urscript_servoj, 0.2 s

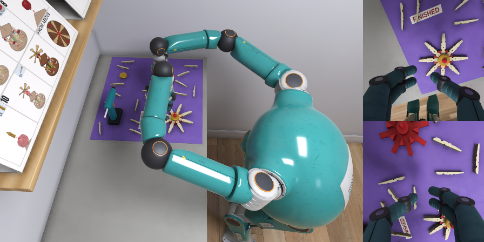R joints 118 49 -73 69 -83 98 32, 615 -143 80, -2 -1 -100, -97 -24 2, 19, tips 0 -19 146, 12 17 147, -12 17 147. L joints 130 46 -77 88 -72 96 -18, 507 24 141, 0 0 -100, 0 -100 0, 24, tips 0 21 145, 12 -20 146, -12 -20 146. Torso joints 380. Base. Camera 150 613 1067, 25 -51 -82, -90 -43 -1
servoj([2.0570, 0.8579, -1.2767, 1.1978, -1.4536, 1.7038, 0.5663]) # right
rq_move(217) # right
set_thumb([0.000, -0.019, 0.146]) # right
set_index([0.012, 0.017, 0.147]) # right
set_middle([-0.012, 0.017, 0.147]) # right
servoj([2.2716, 0.7969, -1.3386, 1.5315, -1.2591, 1.6702, -0.3149]) # left
rq_move(207) # left
set_thumb([0.000, 0.021, 0.145]) # left
set_index([0.012, -0.020, 0.146]) # left
set_middle([-0.012, -0.020, 0.146]) # left
set_torso([0.380])
set_base([0.000, 0.000, 0.0000])

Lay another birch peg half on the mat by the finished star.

servoj([2.0542, 0.8562, -1.2770, 1.1877, -1.4541, 1.7014, 0.5563]) # right
servoj([2.2713, 0.7883, -1.3410, 1.5183, -1.2612, 1.6709, -0.3199]) # left
set_thumb([0.000, 0.021, 0.146]) # left
set_index([0.012, -0.020, 0.147]) # left
set_middle([-0.012, -0.020, 0.147]) # left
set_base([-0.012, 0.018, -0.0625])
